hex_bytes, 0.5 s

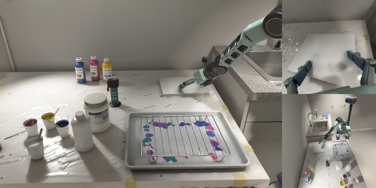R 273 625 1195, -31 71 63, 90 1 44, 131. Camera 652, 0 49 87, 100 1 0

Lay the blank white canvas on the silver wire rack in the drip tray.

75A4127A25F27DAA27133
